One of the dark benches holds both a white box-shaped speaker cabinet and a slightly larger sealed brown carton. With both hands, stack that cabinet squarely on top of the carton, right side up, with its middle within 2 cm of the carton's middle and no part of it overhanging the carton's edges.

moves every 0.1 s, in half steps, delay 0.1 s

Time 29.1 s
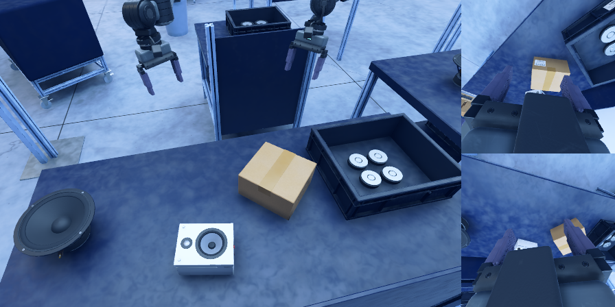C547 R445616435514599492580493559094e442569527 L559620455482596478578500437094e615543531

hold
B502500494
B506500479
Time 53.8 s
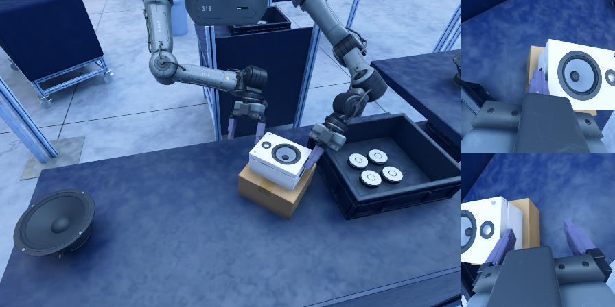C547 R507656410482574435412517545094e439616465 L556654377449570451425491565000e609613483

R482488554497482501500 L576488495496484500500
R497484565494476504500 L582486505496474500540
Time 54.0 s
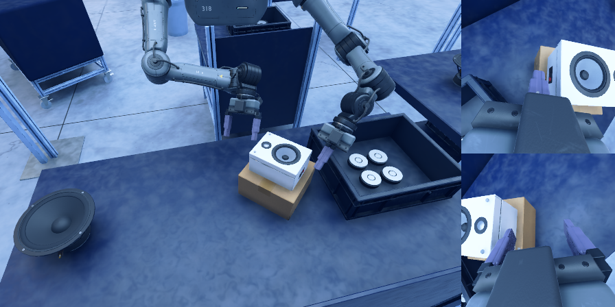C547 R504655415485573434410518540094e434614463 L564653375451570448422492562000e610611483

R502484568494472504500 L584484511494470499540
R505484567496472504500 L584482511492472498540
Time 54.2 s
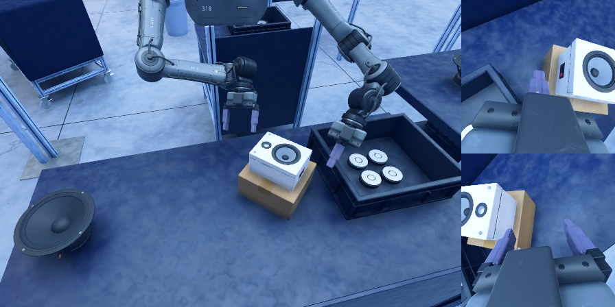C547 R504653423491571430406517530094e429609460 L573651376457569441416493553000e614611488

R503484562496474504500 L577484507494474499540
R504486551496478504500 L566486506494478499540
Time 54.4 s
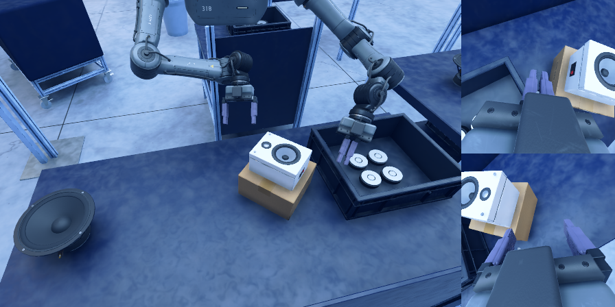C547 R505652430498570429403516519094e427605457 L583649377464567435410495544016e618611494

R502490537496484503500e502468483 L545490504496484500540
R500494522497490501500e504480491 L528496503498490499540
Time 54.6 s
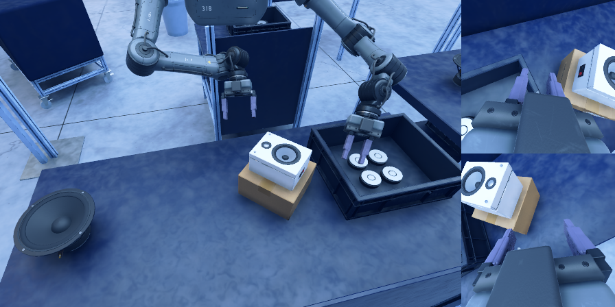C547 R505650435502569427402515512094e426600455 L589648378469566432407496537045e621610498

R500498509500496500500e502492496 L513496500498496499540
L503498499500498500527
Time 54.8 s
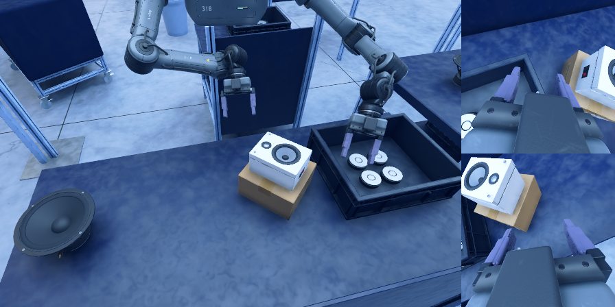C547 R505650437504568427402515508094e426598454 L592648378471566430406496535074e622610500

hold
L499502502500500500500
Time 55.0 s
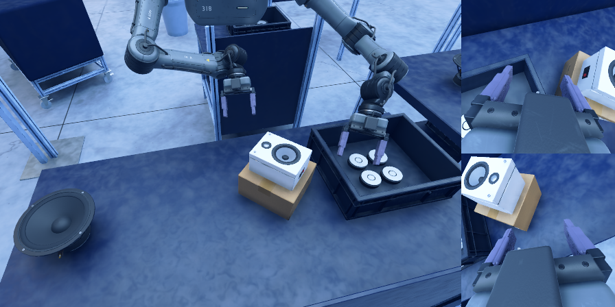C547 R505650437504568427402516509094e426597454 L592647378472566430406496534094e622610500

hold
L500500500
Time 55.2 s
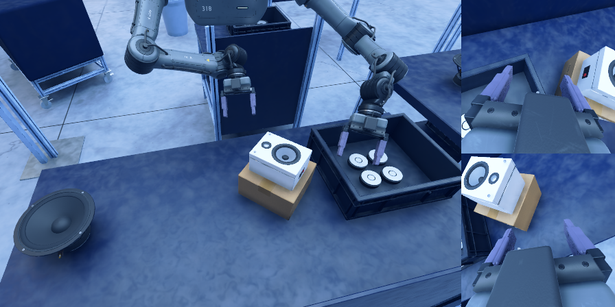C547 R505650437504568427402515509094e426598454 L592648378472566430406496534094e622610500

hold
hold
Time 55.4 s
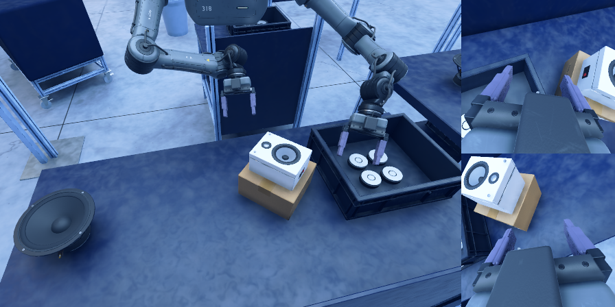C547 R505650437504568427402515509094e426598454 L592648378472566430406496534094e622610500

hold
hold
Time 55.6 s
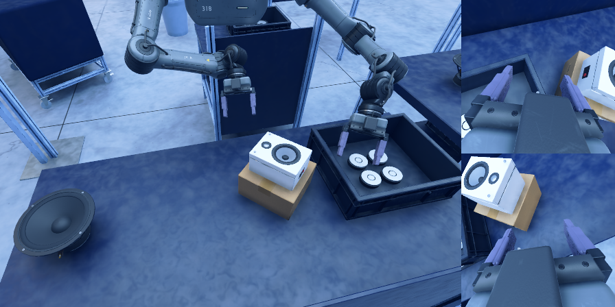C547 R505650437504568427402515509094e426598454 L592648378472566430406496534094e622610500

hold
hold
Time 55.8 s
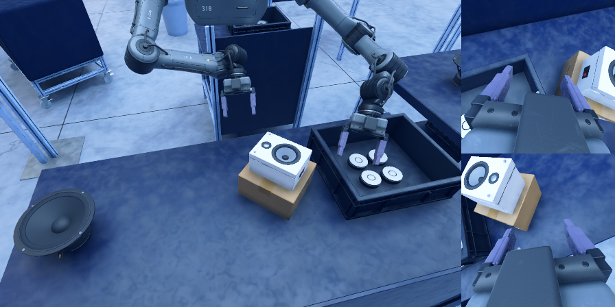C547 R505650437504568427402515509094e426598454 L592648378472566430406496534094e622610500

hold
hold
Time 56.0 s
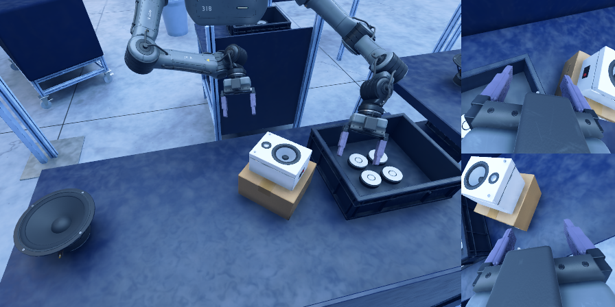C547 R505650437504568427402515509094e426598454 L592648378472566430406496534094e622610500

done
